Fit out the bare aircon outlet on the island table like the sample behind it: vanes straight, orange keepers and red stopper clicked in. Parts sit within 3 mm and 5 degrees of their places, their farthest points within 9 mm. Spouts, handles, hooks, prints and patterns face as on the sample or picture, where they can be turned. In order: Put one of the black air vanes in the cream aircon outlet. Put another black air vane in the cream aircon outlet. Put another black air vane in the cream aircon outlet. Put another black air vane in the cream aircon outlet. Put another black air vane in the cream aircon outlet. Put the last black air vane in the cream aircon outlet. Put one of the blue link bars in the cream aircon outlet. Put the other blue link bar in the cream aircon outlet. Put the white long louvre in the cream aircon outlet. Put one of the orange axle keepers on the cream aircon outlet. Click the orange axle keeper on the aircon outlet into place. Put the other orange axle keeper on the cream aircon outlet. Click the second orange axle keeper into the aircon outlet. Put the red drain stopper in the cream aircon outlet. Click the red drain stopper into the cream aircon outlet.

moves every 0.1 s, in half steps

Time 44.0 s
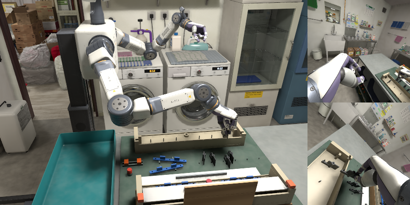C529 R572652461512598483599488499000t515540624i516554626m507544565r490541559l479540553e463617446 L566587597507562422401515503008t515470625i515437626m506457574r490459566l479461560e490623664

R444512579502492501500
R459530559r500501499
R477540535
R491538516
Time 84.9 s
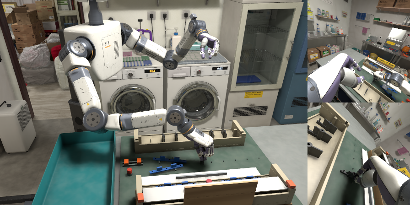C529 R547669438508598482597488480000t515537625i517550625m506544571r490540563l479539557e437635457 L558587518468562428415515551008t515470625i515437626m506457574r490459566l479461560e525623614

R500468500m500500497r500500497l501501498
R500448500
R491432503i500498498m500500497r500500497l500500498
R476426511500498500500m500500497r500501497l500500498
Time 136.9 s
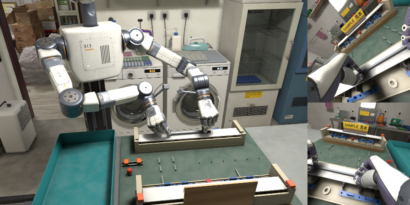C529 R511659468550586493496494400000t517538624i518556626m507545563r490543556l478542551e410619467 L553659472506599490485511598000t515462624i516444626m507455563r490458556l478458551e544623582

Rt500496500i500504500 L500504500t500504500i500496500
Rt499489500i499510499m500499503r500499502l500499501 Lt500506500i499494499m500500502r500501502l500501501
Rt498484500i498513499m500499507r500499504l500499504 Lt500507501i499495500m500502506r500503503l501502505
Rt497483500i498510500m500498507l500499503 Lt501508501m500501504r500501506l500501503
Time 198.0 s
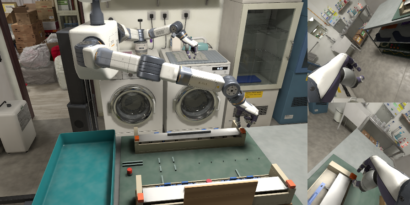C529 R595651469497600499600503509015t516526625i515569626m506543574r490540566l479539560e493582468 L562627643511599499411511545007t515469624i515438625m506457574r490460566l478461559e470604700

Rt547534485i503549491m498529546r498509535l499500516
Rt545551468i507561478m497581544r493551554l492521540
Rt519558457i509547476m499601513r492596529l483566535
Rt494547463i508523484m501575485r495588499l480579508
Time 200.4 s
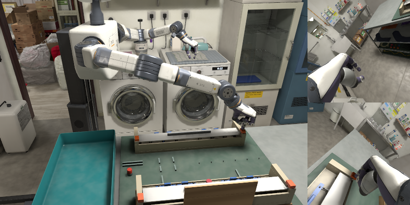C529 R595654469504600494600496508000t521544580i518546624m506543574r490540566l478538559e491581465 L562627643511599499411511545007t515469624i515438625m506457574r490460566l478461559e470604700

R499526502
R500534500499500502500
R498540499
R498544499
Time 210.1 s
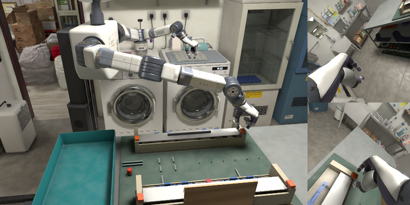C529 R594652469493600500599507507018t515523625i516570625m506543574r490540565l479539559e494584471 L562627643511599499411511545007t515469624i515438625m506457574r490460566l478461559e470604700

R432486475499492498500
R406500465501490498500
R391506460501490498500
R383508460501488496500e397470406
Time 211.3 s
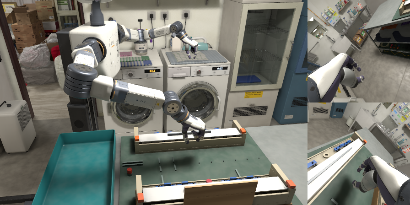C529 R535653447501600497596500527018t515523625i516570625m506543574r490540566l479539560e435578430 L562627643511599499411511545007t515469624i515438625m506457574r490460566l478461559e470605700

R381508457499488498500e374522489
R381508457499488498500
R383508458501488498500
R381508457501488498500
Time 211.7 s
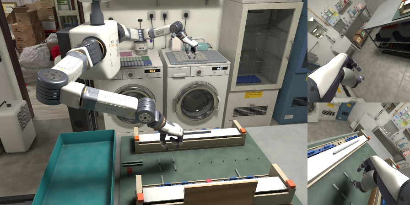C529 R510655438503600497593498536018t515523625i516570625m506543574r490540566l479539560e412583429 L562627643511599499411511545007t515469624i515438625m506457574r490460566l478461559e470604700

R383508458501488496500
R381508457499488496500e385532534
R379508457499488498500e392534540
R383508458499488498500e401534545
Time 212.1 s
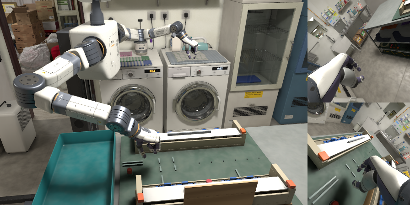C529 R488656430506600496590496542018t515523625i516570625m506543574r490540566l479539560e390589435 L562627643511599499411511545007t515469624i515438625m506457574r490460566l478461559e470604700

R391506460499488498500e415530545
R408512466501490498500
R432524475500492500500
R458532485500496500500
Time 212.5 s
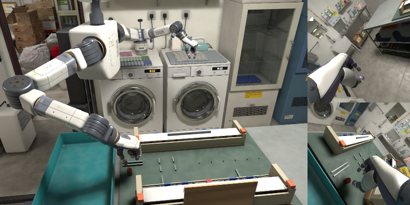C529 R472659424508600497588494548018t515523625i516570625m506543574r490540566l479539560e376593442 L562627643511599499411511545007t515469624i515438625m506457574r490460566l478461559e470604700

R481534494
R495524496
R501514498
hold
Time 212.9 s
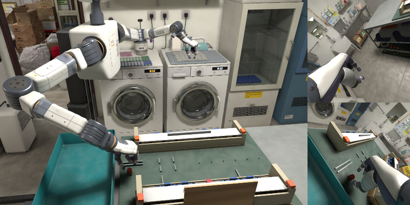C529 R470663424508600497587494548018t515523625i516570625m506543574r490540566l479539560e376594443 L562627643511599499411511545007t515469624i515438625m506457574r490460566l478461559e470604700

hold
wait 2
R501508502
R501518504
R501526504
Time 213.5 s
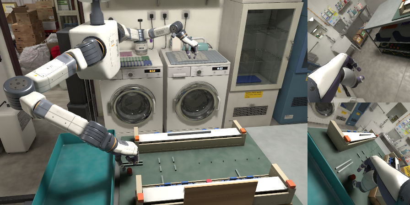C529 R471665424508600497587495548018t515523625i516570625m506543574r490540566l479539560e376594442 L562627643511599499411511545007t515469624i515438625m506457574r490460566l478461559e470604700

R499530502
R500528500
R500524500
R500514500
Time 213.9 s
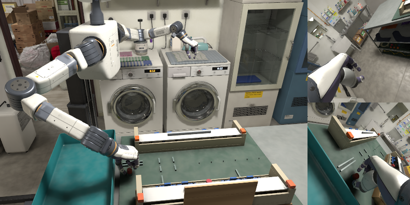C529 R471670424508600497587495548018t515523625i516570625m506543574r490540566l479539560e377595442 L562627643511599499411511545007t515469624i515438625m506457574r490460566l478461559e470604700

R500506500
hold
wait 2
Rt500506500i500495500
hold
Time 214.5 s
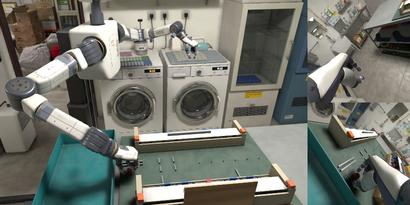C529 R471671424508600497587495548014t515526625i516568626m506543574r490540566l479539560e378595442 L562627643511599499411511545007t515469624i515438625m506457574r490460566l478461559e470604700

Rt500506500i500495500
Rt500505500i500495500
Rt500505500i500495500
Rt500505500i500495500
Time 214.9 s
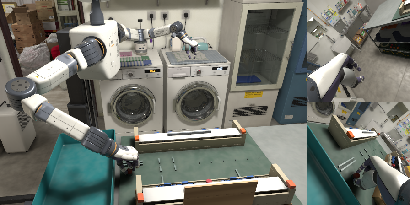C529 R471671424508600497587495548007t515531625i516563626m506543574r490540566l479539560e378595442 L562627643511599499411511545007t515469624i515438625m506457574r490460566l478461559e470604700

Rt500503499i500497499
Rt501508498i501493498m500500499r500501499l500500499
Rt501512496i502489496m500500497r500500497l501500497
Rt501514496i502487496
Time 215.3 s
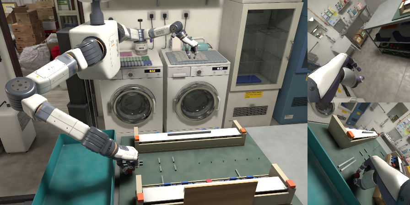C529 R471671424508600497588495548005t515532625i516562625m506543572r490540564l479539558e378595442 L562627643511599499411511545007t515469624i515438625m506457574r490460566l478461559e470604700

R500494500t501514496m500500497r500500497l501501497
R500484500i501487496m500500497r500500497l501500497
R500466500m500500497l500500498
R500444500m500500497r500500497l500500498
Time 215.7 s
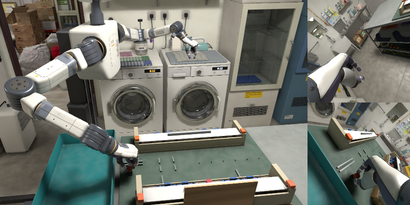C529 R471667424508600497587494548005t515532625i515562625m506544569r490540561l479539555e377595442 L562627643511599499411511545007t515469624i515438625m506457574r490460566l478461559e470604700

R501426502e485492508
R505416506t502514495m500500497r500501497l500501498e485492508
R521422519500502500500e496490501
R544436541m500500497r500501498l500501498e514486490
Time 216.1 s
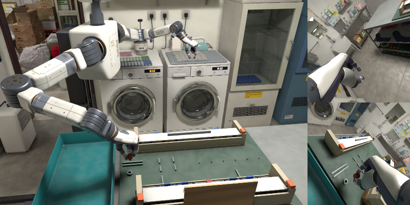C529 R473652426508600496588494547005t515533624i515562625m506544565r490541558l478540553e374593443 L562627643512599499411511545007t515469624i515438625m506457574r490460566l478461559e470604700

R569458563500504500500
R585480576500506500500
R593494585500506500500t502514496m500501498r500501499l500501499
R595500587500506500500
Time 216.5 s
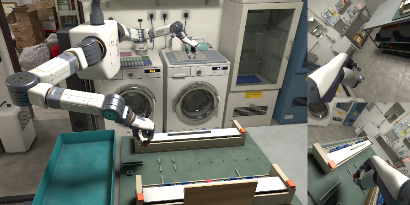C529 R488648440508600496589495545005t515533624i515562625m506544563r490541556l478542551e382589438 L562627643511599499411511545007t515469624i515438625m506457574r490460566l478461559e470604700

R595500587500506500500
R595500587r500502499
R595500586502506499500
R595500587502506499500
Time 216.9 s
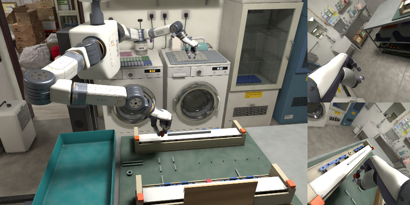C529 R506648457507600496591495542005t515533624i515562625m506545562r490543556l478542551e400584431 L562627643511599499411511545007t515469624i515438625m506457574r490460566l478461559e470604700

R595498587500508500500
R595498587500506500500
R593500587500506500500
R592504582501506498500e629482508 Le500502500
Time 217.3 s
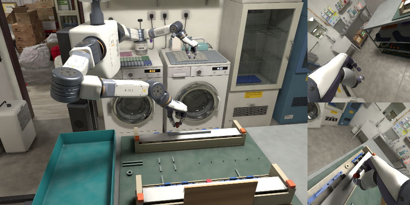C529 R523648473507600496592495538005t515533624i515562625m506545562r490543555l478542551e424581429 L562627643511599499411510545007t515469624i515438625m506457574r490460566l478461559e470604700

R580516573501506498500
R561534554
R536552534500504500500
R514562515
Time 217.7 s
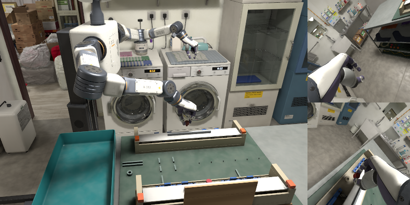C529 R534655483507600495593495536005t515533624i515562625m506545562r490543555l478542551e443580431 L562627643511599499411511545007t515469624i515438625m506457574r490460566l478461559e470604700

R503556505
R500544500
R500526500
hold
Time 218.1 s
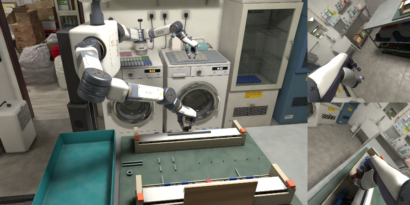C529 R534663483507600495593495535005t515533624i515562625m506545562r490543555l478542551e446583432 L562627643511599499411511545007t515469624i515438625m506457574r490460566l478461559e470604700

R501504498
hold
R500502500
hold
hold
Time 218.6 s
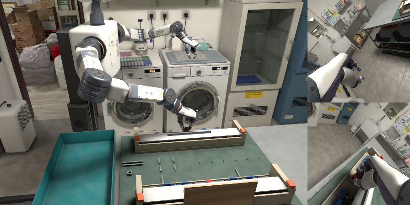C529 R534663483507600495593495535005t515533624i515562625m506545562r490543555l478542551e446584432 L562627643511599499411511545007t515469624i515438625m506457574r490460566l478461559e470604700

hold
R499502498502500501500
R499506496503500503500
R500508494505500504500
R501508496505500504500
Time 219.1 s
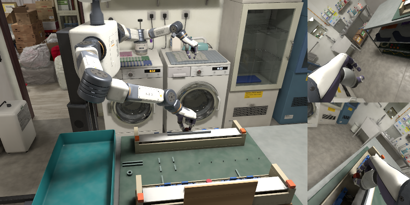C529 R534664483506600497593495535005t515533624i515562625m506545562r490543555l478542551e446584432 L562627643511599499411511545007t515469624i515438625m506457574r490460566l478461559e470604700

R501508498
R500510500
R500512500
R500512500
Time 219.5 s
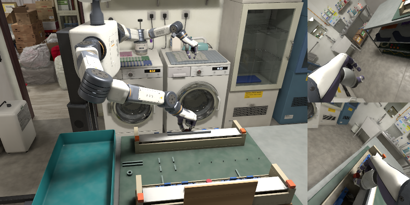C529 R534666482505600499594496535005t515533624i515562625m506545562r490543555l478542551e447584433 L562627643511599499411511545007t515469624i515438625m506457574r490460566l478461559e470604700

R500512500
R500512500
R500508500
R500504500
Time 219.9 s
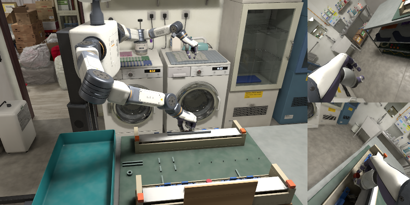C529 R534668482505600499594496535005t515533624i515562625m506545562r490543555l478542551e447585433 L562627643511599499411511545007t515469624i515438625m506457574r490460566l478461559e470604700

R500502500
hold
hold
Rt501507498i501493498
Rt499500500i500499500
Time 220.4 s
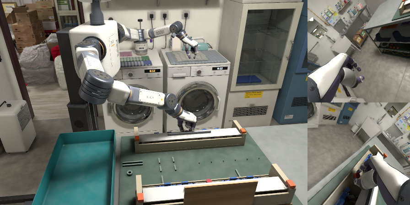C529 R534668482505600499594496535005t515533624i515562625m506545562r490543555l478542551e447585433 L562627643511599499411511545007t515469624i515438625m506457574r490460566l478461559e470604700

Rt500498500i500502500
Rt500496500i500504500
Rt501494500i500506500m500500502r500499502l500499501
Rm500499507r500496504l501497503
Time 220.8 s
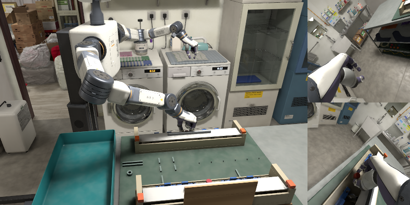C529 R534668482505600499594496535010t514529624i515565625m506545562r490543556l478542551e447585433 L562627643511599499411511545007t515469624i515438625m506457574r490460566l478461559e470604700

Ri500502500m500500507r500499505l500499504
Rt500499500m500499504r500499503l501499503
R500496500m500500502r499501505l500501504
R502488501498498499500m500500502l501499504
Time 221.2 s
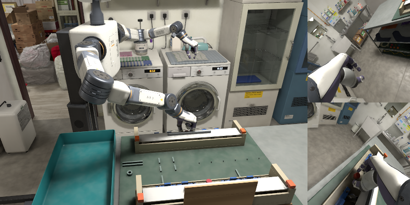C529 R534668482505600499594496535016t515525625i515569626m506544569r490541561l478540556e447585433 L562627643511599499411511545007t515469624i515438625m506457574r490460566l478461559e470604700

R502480501495498496500m500501503l501499504
R501476502m500500502r500500502
R499480502495500496500m500500502l500500501
Rm500500502r500499501
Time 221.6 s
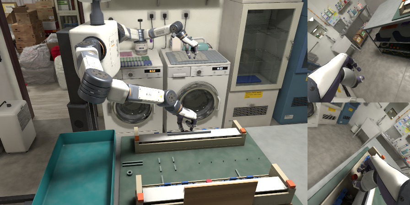C529 R534664483507600496593495536016t515525625i515569626m506544572r490541565l479539559e446584432 L562627643511599499411511545007t515469624i515438625m506457574r490460566l478461559e470604700

R500498500
Rm500500502r500499501
hold
Rt500506500i500494500
hold
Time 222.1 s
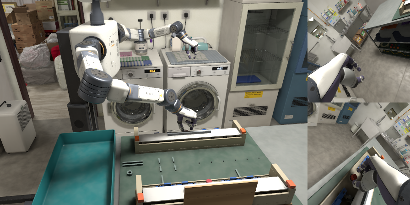C529 R534664483507600495593495536014t515526625i515567626m507544574r490540566l478539560e446584432 L562627643511599499411511545007t515469624i515438625m506457574r490460566l478461559e470604700

Rt500505500i500494500
Rt500505500i500494500
Rt500505500i501494500
Rt500505500i501494500
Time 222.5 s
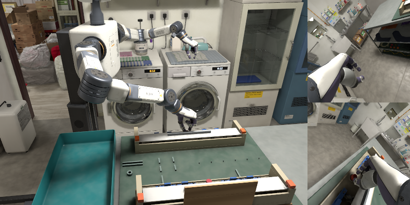C529 R534664483507600495593495536003t515533625i516559626m507544574r490540566l478539560e446584432 L562627643511599499411511545007t515469624i515438625m506457574r490460566l478461559e470604700

Rt500505500i501494500
Rt500505500i501494500
Rt500505500i501495500
Rt500505500i500496499
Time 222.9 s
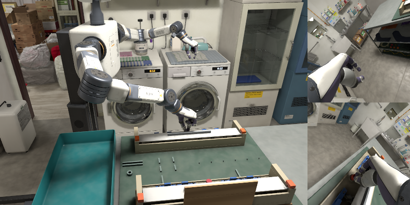C529 R534664483507600495593495536000t515539625i517553626m507544574r490540566l478539560e446584432 L562627643511599499411511545007t515469624i515438625m506457574r490460566l478461559e470604700

Rt500504498i500495498m500500499
R500506500t500509497i501490497m500500498r500500498l501500498
R500512500t500505498i501494498m500500497r500500497l501500497
R500518500m500500497
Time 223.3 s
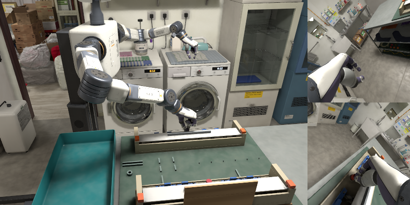C529 R534664483508600495593495536000t515540625i517550625m507544572r490540564l479539558e446584432 L562627643511599499411511545007t515469624i515438625m506457574r490460566l478461559e470604700

R500524500t501508497i501492497m500500497r500500497l500501498e510502503
R500532500m500500497r500501498
R501538498r500501498l500501498
R498544499t501511497i501493498m500500498r500501498
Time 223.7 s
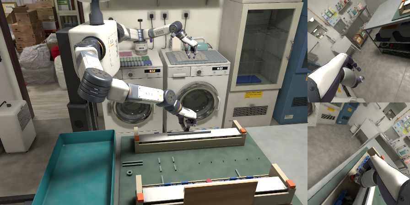C529 R535665483509599495593493536000t514537625i517548625m507544569r490541562l478540556e447584433 L561627643512599499411511545007t515469624i515438625m506457574r490460566l478461559e470604700

R496548499501500504500t502513496i502492497m500500498r500501498l500500498
Rt502514496i502491497m500500498r500501498
Rt503515495i502490496m500500498r500501498l500501498
Rt503516495i501489495m500501498r500501498
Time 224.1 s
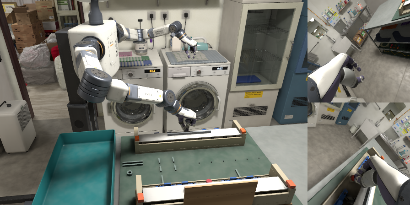C529 R535665483510599496593493536000t513538625i518547624m507544567r490542559l478540554e447584433 L561627643512599499411511545007t515469624i515438625m506457574r490460566l478461559e470604700

Rt504518494i501488495m500501498r500501498l500501498
hold
R499544491m500500498r500501498
R500538492
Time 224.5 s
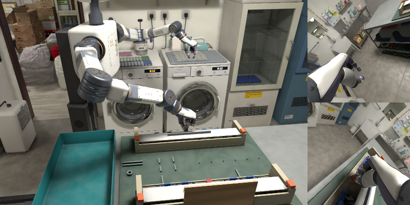C529 R534665484509599496593493536000t511538624i520545624m507545564r490543557l478541552e447584433 L561627643512599499411511545007t515469624i515438625m506457574r490460566l478461559e470604700

R500526494
R500514494
R500504494
R500496494
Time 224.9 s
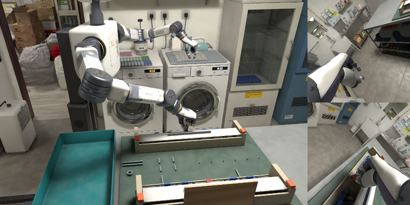C529 R534665483508600496593494536000t512538624i520545624m507545563r490543556l478541551e447584433 L561627643512599499411511545007t515469624i515438625m506457574r490460566l478461559e470604700

R499494496
R501494498
Rt504506499i497501500m500500503r500499502l501499502
Rm500499505r500498504l501499503
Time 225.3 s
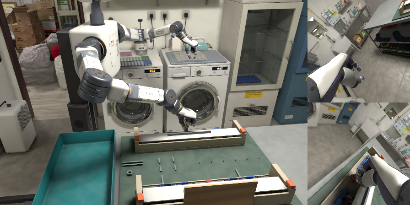C529 R534664483507600496593495536000t511540624i519546624m507545564r490543557l478541552e446584432 L562627643511599499411511545007t515469624i515438625m506457574r490460566l478461559e470604700

Rt504506499i498501500m500499505r500498505l501499504
Rt504505500i499502501m500499504r500499504l501499503
Rt504501500i499506502m500500503
Rt504493500i498514502m500500504r500500502l500499502
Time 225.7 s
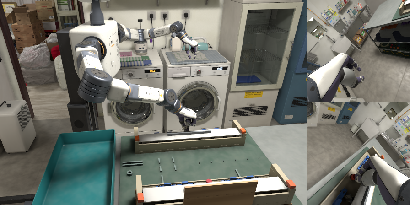C529 R534664483507600496593495536000t511539625i517549625m507543570r490541562l479540556e446584432 L562627643511599499411511545007t515469624i515438625m506457574r490460566l478461559e470604700

Rt504487500i498518501m500500504r500500502l500499504
Rt502487499i498518500r500500502
Ri499512499r500500502l500500502
Ri500504499
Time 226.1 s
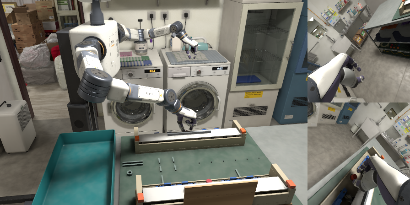C529 R534664483507600496593495536014t515526624i515569626m507543574r490541565l479539560e446584432 L562627643511599499411511545007t515469624i515438625m506457574r490460566l478461559e470604700

Rr500499501
Rr500499501
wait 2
R500508500
R500516500
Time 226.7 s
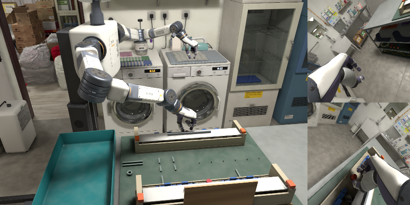C529 R534664483507600496593495536015t515525624i515568626m507543574r490540566l479539560e446584432 L562627643511599499411511545007t515469624i515438625m506457574r490460566l478461559e470604700

R500522500
R500520500
R500514500
hold
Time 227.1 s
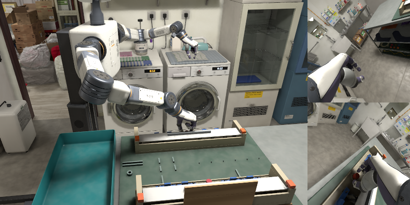C529 R534668483507600496593495536015t515525624i515568626m507543574r490540566l479539560e447585433 L562627643511599499411511545007t515469624i515438625m506457574r490460566l478461559e470604700

hold
hold
Rt500504501i500494500
hold
Rt500504500i500494500
